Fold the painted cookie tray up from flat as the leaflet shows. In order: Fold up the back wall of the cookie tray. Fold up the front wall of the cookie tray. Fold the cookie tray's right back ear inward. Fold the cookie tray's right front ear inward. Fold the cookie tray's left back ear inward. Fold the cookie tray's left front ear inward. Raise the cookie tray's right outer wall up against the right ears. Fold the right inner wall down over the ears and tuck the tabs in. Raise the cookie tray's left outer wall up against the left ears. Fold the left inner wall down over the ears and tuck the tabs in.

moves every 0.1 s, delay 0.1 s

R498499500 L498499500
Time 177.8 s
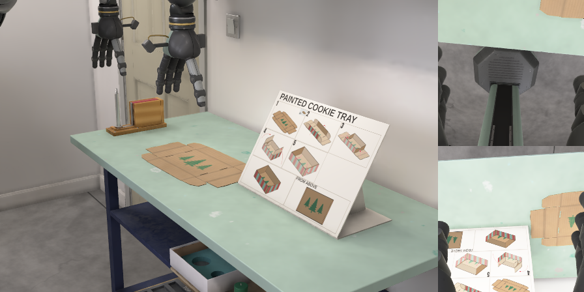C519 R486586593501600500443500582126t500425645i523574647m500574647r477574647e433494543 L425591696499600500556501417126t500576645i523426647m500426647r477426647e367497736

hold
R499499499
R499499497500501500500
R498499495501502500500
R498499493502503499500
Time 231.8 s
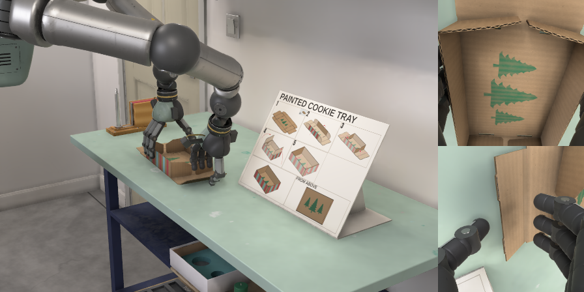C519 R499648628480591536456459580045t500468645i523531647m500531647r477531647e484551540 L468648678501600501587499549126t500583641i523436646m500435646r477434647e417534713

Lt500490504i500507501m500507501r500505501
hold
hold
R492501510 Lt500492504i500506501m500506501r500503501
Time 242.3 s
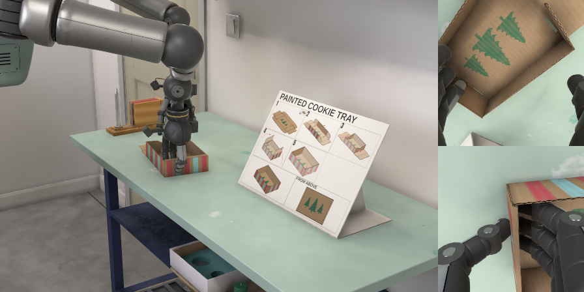C519 R477651645497600509462491592000t500493641i523510646m500510646r477510646e485556571 L477632680496599491542510590115t500568645i523435647m500436647r477435647e417532713

R499505499 L508499501497483501500i500504500m500504500r500504500e502508500
L509498500497483500500t500497500e501507500
L508499499497482500500t500497500i500503500m500504500r500503500e500507500
L508498496498482500500t500497500r500503500
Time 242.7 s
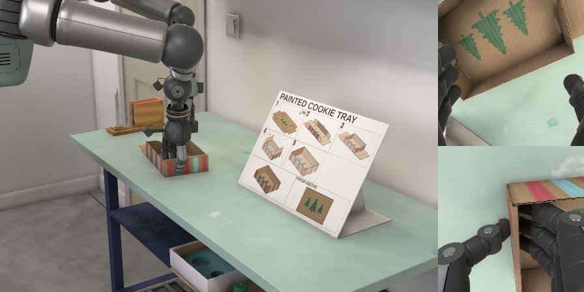C519 R477652645497600509462491592000t500493641i523510646m500510646r477510646e485556571 L481632680498599486517514598107t500565646i523440647m500440647r477439647e417535713

L508499494498482500500t500497500i500504500m500504500r500503500
L507499491497482500500t500496499r500503500
L508498491497482500500i500503500m500503500r500504500
L508499491498483499500t500497500i500502500
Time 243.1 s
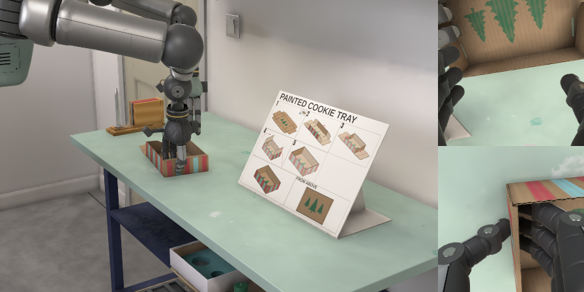C519 R477652645497600509462491592000t500493641i523510646m500510646r477510646e485556571 L484632677502598482489518598100t500561645i523443647m500443647r477442647e417538713

L507499490498483499500t500497500i500503500m500503500r500504500
L506500490497482499500t500496500
L504505488497483499500t500496500i500503500m500503500
L501514482498486499500t500499500i500501500m500501500r500499500
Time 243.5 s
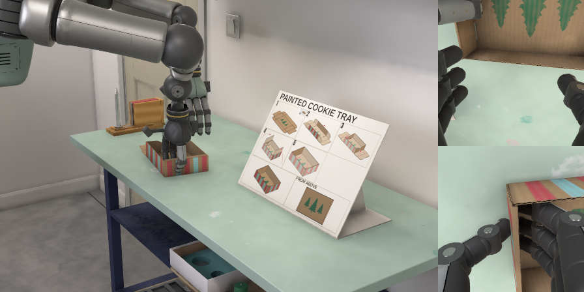C519 R477652645497600509462491592000t500493641i523510646m500510646r477510646e485556571 L488632672508598480464521591094t500557645i523446647m500446647r477446647e417542713

L499517481499490499500t500490500i500506500m500505500r500505500
L499510488500495499500t500499500i500501500m500501500r500501500
Lt500496500i500503500m500502500r500502500
Lt500502500i500498500m500498500r500499500
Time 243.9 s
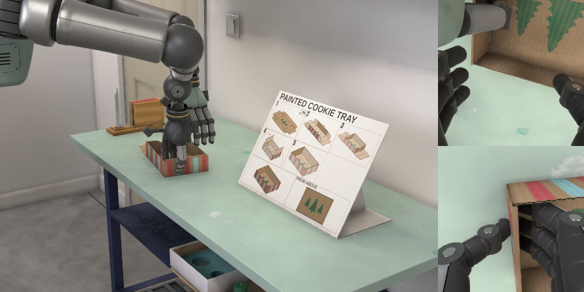C519 R477651645497600509462491592000t500493641i523510646m500510646r477510646e485556571 L488637666511597480453522586086t500553645i523449647m500449647r477448647e417546712

hold
hold
L499508501
L498516501500501500500
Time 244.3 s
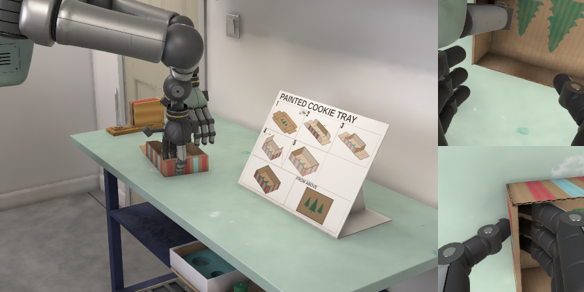C519 R477651645497600509462491592000t500493641i523510646m500510646r477510646e485556571 L488637666511597480454523586089t500554645i523448647m500447647r477448647e417546712

L498518501
L499515500500501500500
L499513502501500501500
Rt500522487i500482491r500482491 L498512503503500502500
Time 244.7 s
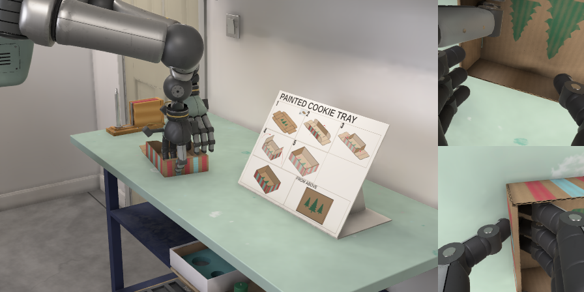C519 R477651645497600509462491592000t500493641i523510646m500510646r477510646e485556571 L488644667511597480454523586090t500554645i523448646m500446647r477448647e418550710

L497514504504500502500m500502500
L497517504505500502500m500505501
L497517503i500505502m500507501
Li500507503m500510502
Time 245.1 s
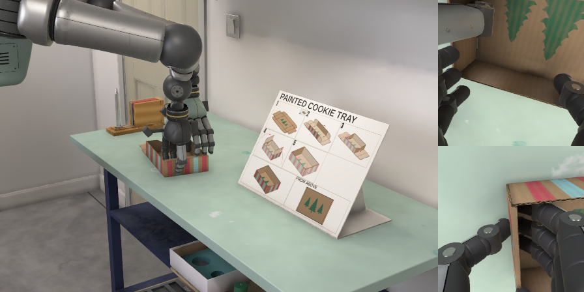C519 R477651645497600509462491592000t500493641i523510646m500510646r477510646e485556571 L488645668510597480456523587096t500554645i523441644m500440645r477448647e417550710

Li500509503m500512502
Li500511504m500514503
Rt500520489i500483492r500483492 Li500512504m500515503
R498506500497499500500t500515493i500486493m500486493r500486493 Li500513504m500516503
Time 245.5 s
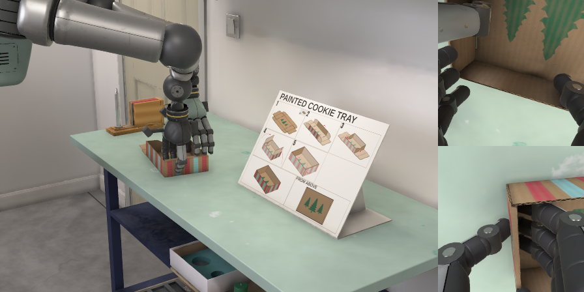C519 R477651645497600509462491592000t500493641i523510646m500510646r477510646e485556571 L488646668511597478456524587096t500554645i523442645m500441645r477448647e417551711

R498506500496499499500t500509497i500489495m500489495r500490495 Li500513504m500517502
R498506500497500499500t500504500i500492497m500492497r500493497 Li500513504m500517502
Rt500502500i500494497m500494497r500495497 Li500514504m500518502
Rt500502500i500495498m500495498r500496498 Li500514503m500519501
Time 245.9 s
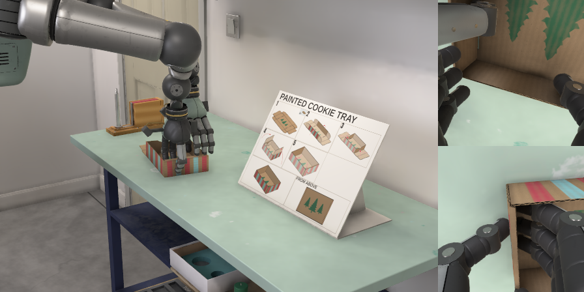C519 R477652646499600506461494592001t500491643i523510646m500509646r477509646e485556574 L488645668511597478456525586094t500554645i523444646m500443646r477448647e417551711

Rt500502500i500496499m500496499r500497499 Li500514503m500519501
R499504498t500502500i500497499m500497499r500498500 Li500515503m500519501
Rt500502500i500498499 Lm500519501
Rm500498499 Li500515503m500519501
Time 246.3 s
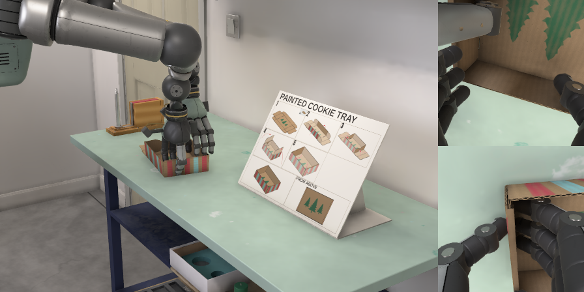C519 R477652646498600505461494592002t500489644i523509646m500509646r477509646e485556574 L488645668511597478456525586092t500554645i523445647m500445647r477448647e417551711

Rt500502499r500498499 L496519504509498504500i500515502m500519500
L495522505510498504500i500516502m500519500
Ri500498500r500499500 L495525506511498504500m500520500
L495528507511498505500
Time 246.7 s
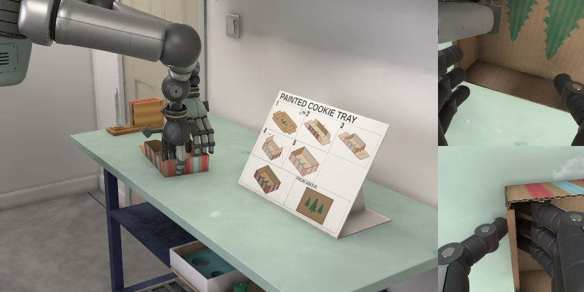C519 R477652646499600505461495592002t500489644i523510646m500510646r477510646e485556574 L488645668510597478456524586091t500554645i523445646m500446646r477448647e418551710

Li500518503
R501501500r500498499 L501500500500500500500t500501500i500518503r500498500
Li500519503
Li500509501m500495501
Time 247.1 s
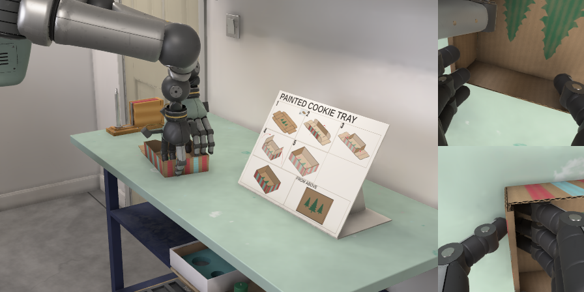C519 R477653646498600505461495592002t500489644i523510646m500509645r477510646e485556574 L489645669511596473457529585076t500554645i523454648m500461647r477447647e416552712

Li500492498m500485500
Li500488498m500484500
Li500489498
hold
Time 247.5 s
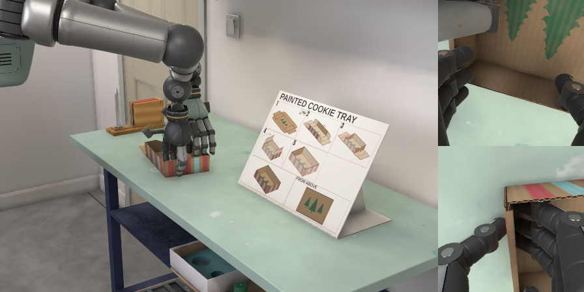C519 R477653645498600505461495592003t500489644i523509646m500509645r477510646e485556574 L489646667510597478456524586089t500556645i523451647m500449647r477446647e417551711

R500500501t500506498 L499496501
Rt500510496i500496499m500496499r500496499 L499488500501499500500t500502500i500496500m500497500r500498500
Rt500511495i500496498 L498480501502499500500i500498500
Ri500495498m500495498r500495498 L495477502503499499500t500505499i500495500m500495499r500495499
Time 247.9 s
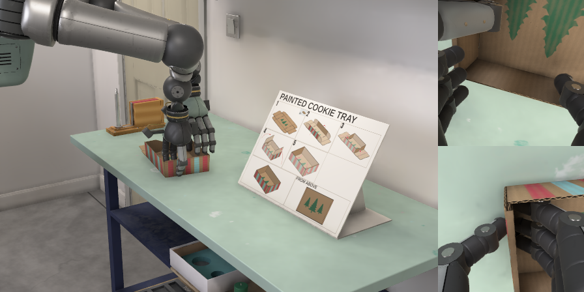C519 R478653646498600505461495592002t500490644i523510646m500510646r477510646e485556574 L489642668510597479455523586092t500556645i523446647m500446647r477446647e417548711

R499499500m500494498 L493473506501498498500t500500499i500501500m500500499r500500499
L491468513496499497500i500501500
R499499499 L487470517491501496500t500495500i500504500m500503500r500503500
R500499497 L479479518489502495500i500505500m500505500r500505500e466498538
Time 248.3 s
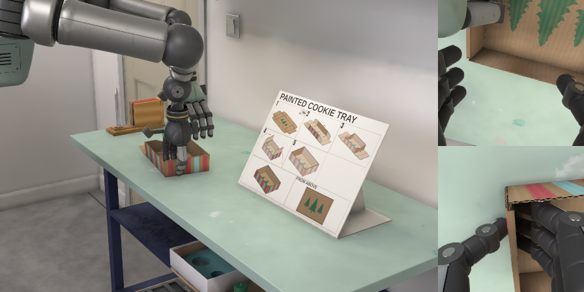C519 R478653645498600505461495592001t500490643i523509646m500509646r477509646e485556574 L486630672514596477455527585094t500556645i523445647m500445646r477445646e410544722

R503499489 L471491517488504494500i500501501m500503501r500502501e460504539
R510499474 L466501515488505495500t500501500i500501500r500501500
R512499469 L466507518488505495500t500499500i500503500m500503500r500503500
R508500478 L470508524489504495500t500495500i500507500m500505500r500507500
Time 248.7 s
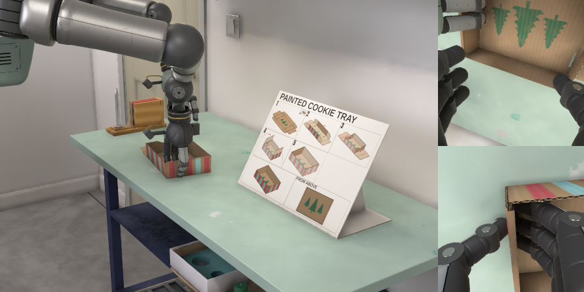C519 R481652638498600505461495592001t500490643i523509646m500509646r477509646e486555565 L474627679520590460463545581089t500554645i523448647m500448647r477447647e390547738

R502500491t500506497i500497499m500497499r500497499 L475508532489502495500t500491500i500510500m500508500r500510500
R500499498t500501500i500499500m500499500r500499500 L480508537488501496500t500489500i500511500m500510500r500511500
R499497500t500499500i500501500m500501500r500501500 L483508540488500496500t500491500i500511500m500511500r500511500
L483508539489500495500t500493500i500505500m500510500r500505500
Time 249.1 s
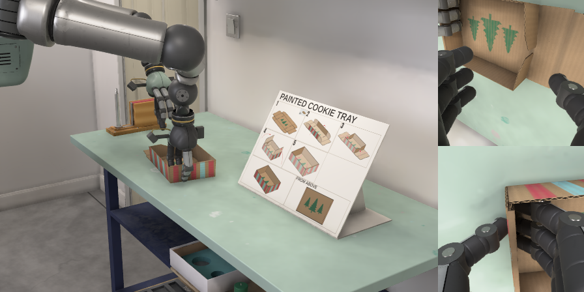C519 R482652635498600505461495592003t500489644i523510646m500510646r477510646e486555563 L464630692524580445469560573071t500546645i523458647m500457647r477458647e373551745

R499497499 L485507531491500496500t500494500i500505500m500505500r500505500
R500497499 L492503516t500496500m500504500
Rt500497500i500503500m500503500r500503500 Lt500496500r500503500
R500499499t500492500i500508500m500507500r500507500 L501499498500500500500t500498500r500501500
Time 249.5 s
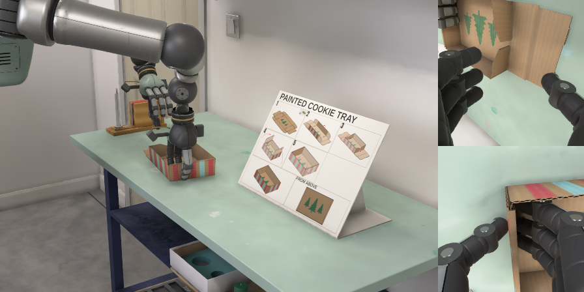C519 R482651635498600505461495592004t500489644i523511646m500511646r477511646e486554563 L459632703528572437472569566058t500540645i523464647m500464647r477464647e367553747

Rt500490500m500507500r500507500 Lt500494499i500504499m500504499r500503499
Rt500493501m500506501r500506501 Lt500498500i500501500m500501500r500501500
Lt500496500i500502500m500502500r500502500
Lt500500501i500499500m500498500r500500501
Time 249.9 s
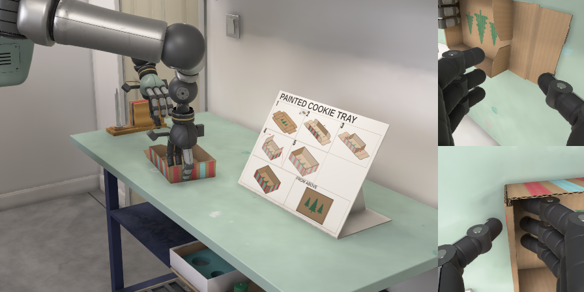C519 R482651635498600505461495592020t500480644i523518646m500518646r477518646e486554563 L459633703528572437472569566052t500537645i523466647m500467646r477465646e367553747

Rm500501500r500501500
R500500498 L499499498t500501500r500499500
hold
L499499498
hold
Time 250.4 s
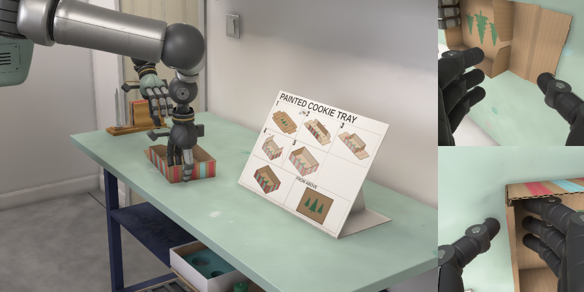C519 R482651634498600505461495592022t500479645i523519646m500519647r477519647e486554563 L459632702528572437472569566054t500537645i523465646m500465646r477465647e367553747

hold
R500480499e503484500 L500505499
R500462501t500498500i500502500m500502500r500502500e505470501 L500510499
R500464514502500500500e504473508 L499512499499501500500
R499479528504500502500 L499513500
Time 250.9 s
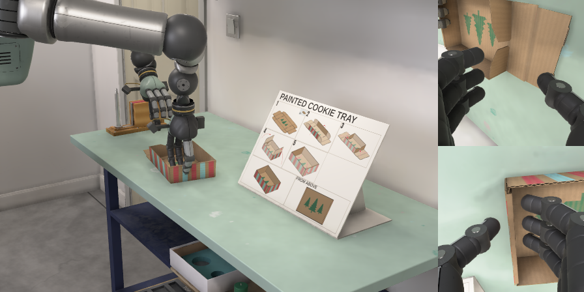C519 R482641636499600506461494592023t500479645i523519646m500520647r477520647e488545564 L460635702528572437472569566054t500537645i523465646m500465646r477465647e368554746

R500494537505500503500t500497500i500503500m500502500r500502500 L500513500
R501505538506500502500t500498500i500502500 L501512500
R500523525506500502500t500496500i500504500m500504500r500504500 L500513499499500500500
R499537509505500502500m500503500r500503500 L500513499
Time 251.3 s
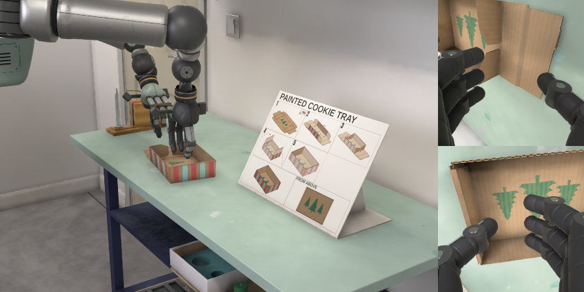C519 R482641651495599513462486591028t500476645i523522646m500522647r477522647e486549572 L460641703528571436472570566054t500537645i523465646m500465646r477465647e370558745

R499538500 L500516498
R499531498 L500517498
R499517499 L498512499e508503497
hold
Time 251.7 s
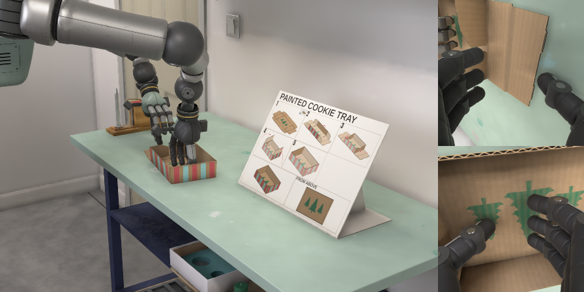C519 R482652652494599516462483591032t500475644i523525647m500524647r477524647e485555574 L460648702528571435472571565053t500536645i523465646m500465646r477465647e372560743

R499514498 L501502500
Rt500498502
L502501498t500504501
Rt500497503 L504501494t500505501
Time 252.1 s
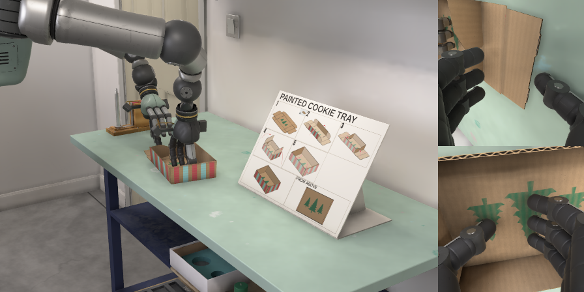C519 R482652652495599514462485591031t500476643i523525647m500525647r477525647e485555575 L459648702528571435472570565051t500534644i523465646m500465646r477465647e373560743

L506501490500501500500
Rt500496504 L506501487t500506501
L506502487
Rt500495504 L505502488t500507501
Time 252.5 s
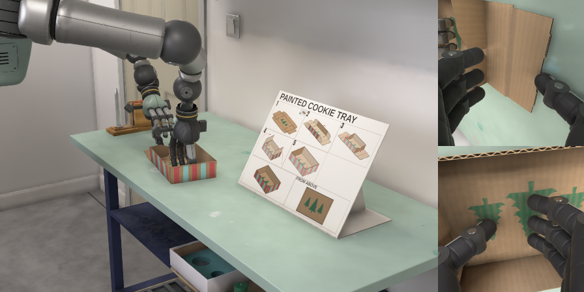C519 R483652652495599514462486591030t500476644i523525647m500525647r477525647e485554574 L461648699527571435473570566052t500534644i523465646m500465646r477465647e375560742

Rt500494504 L504501489
Rt500493503 L504498489
Rt500493503 L504496490
Rt500493503 L503494491
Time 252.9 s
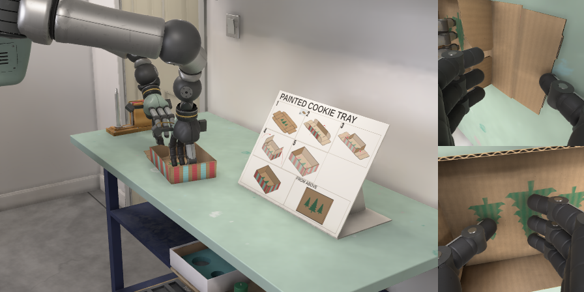C519 R482652652495599514462485591031t500476644i523525647m500525647r477525647e485555574 L462647697527572436472569567059t500542645i523465646m500465646r477465647e375560742

Rt500492504 L503491492t500497501
L503487491t500493501
L504484489t500490500
Rt500491504 L506484485t500486500
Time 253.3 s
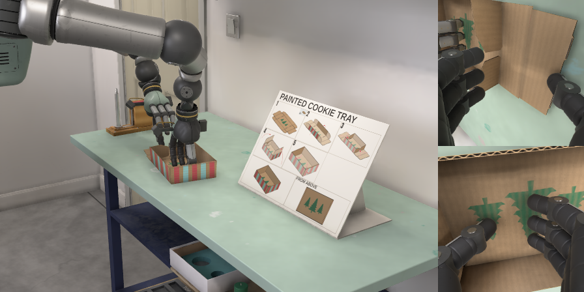C519 R482652652495599514462485591031t500476645i523525647m500525647r477525647e485554574 L463643696527572436472569567066t500548646i523465646m500465646r477465647e374558743

Rt500491503 L507486482t500484499
L509489478t500481499
L509493477t500480499
Rt500492503 L507499481t500483499
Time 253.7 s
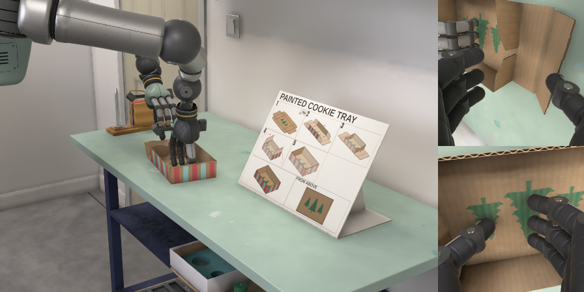C519 R482652653495599514462485591033t500474645i523525647m500525647r477525647e485554574 L465637691527573437472569567055t500538645i523465646m500465646r477465647e376557743

Rt500491503
L497498508502500501500
Rt500489504 L492498521508500503500i500501500m500502500r500502500
L492505522513500505500t500501500r500501500
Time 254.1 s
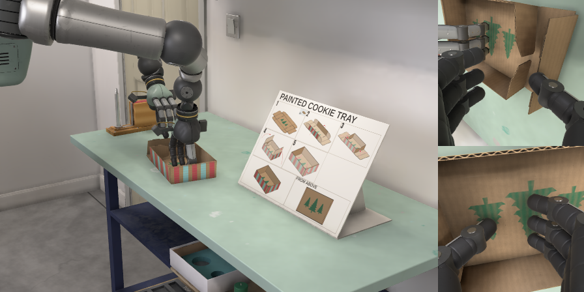C519 R483652652495599514462485591031t500476644i523525647m500525647r477525647e485555574 L465637691526574438472567569045t500527644i523465646m500465646r477465647e376556743

Rt500489504 L493516517515500506500t500500499i500504500m500504500r500504500
Rt500489503 L496524512517500507500t500504500
Rt500488503 L497527509517500507500t500505501e521496491
L499517505511500504500
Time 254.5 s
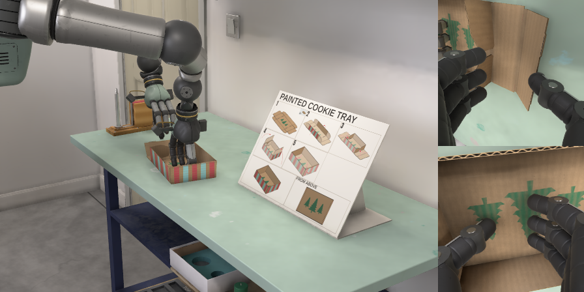C519 R482652652495599514462485591032t500475644i523525647m500525647r477525647e485554574 L462645698518588457466547582042t500528644i523468647m500468646r477468647e382553741

hold
Rt500488504 Lt500502500
L500500500
hold
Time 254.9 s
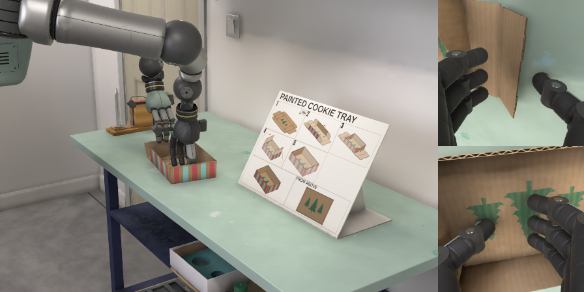C519 R482652653495599515462485591032t500474644i523525647m500525647r477525647e485555574 L461648699516591463465541584046t500532645i523469647m500469646r477469647e383553740

Rt500489504
L501501500
L502501500
hold
hold
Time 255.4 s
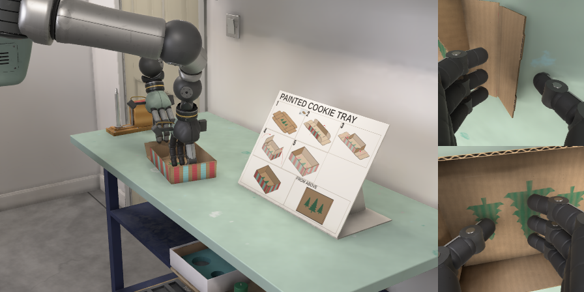C519 R482652653495599515462485591032t500475644i523525647m500525647r477525647e485554574 L462648699516591462465541584046t500533645i523469647m500469646r477469647e383553740

Rt500489504
hold
L502502494
L505505483500499501500
L509506475
